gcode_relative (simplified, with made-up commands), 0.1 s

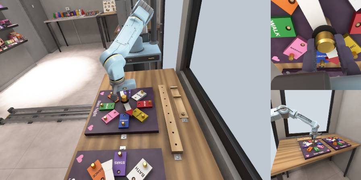R 711 -71 66, 0 0 -100, -14 99 0, 29. Base. Camera 1169 35 471, -78 -6 -62, 1 99 -10

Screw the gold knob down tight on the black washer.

G91 G1 X0.0 Y-0.6 Z0.0 A0.0 B0.0 C-0.4 S38.9
